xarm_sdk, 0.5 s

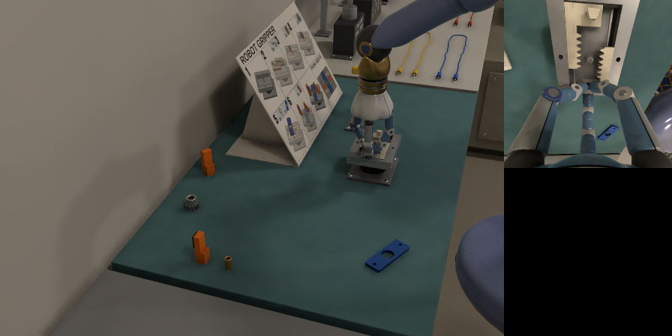R 481 -78 85, -2 -3 -100, -96 26 2, 5, tips 0 -9 146, 9 6 146, -9 6 146. Camera 23 1076 817, 47 -70 -54, -84 -54 -4
arm.set_servo_cartesian([481.2, -78.3, 85.0, 179.1, -2.1, -105.2])
arm.set_gripper_position(27)
arm.move_thumb(0.0, -8.9, 146.0)
arm.move_index(9.3, 5.6, 146.2)
arm.move_middle(-9.5, 5.7, 145.6)

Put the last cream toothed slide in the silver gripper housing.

arm.set_servo_cartesian([481.5, -77.9, 82.7, 179.2, -2.1, -105.2])
arm.set_gripper_position(65)
arm.move_thumb(0.0, -12.0, 146.3)
arm.move_index(13.2, 7.2, 146.9)
arm.move_middle(-11.2, 7.3, 145.9)
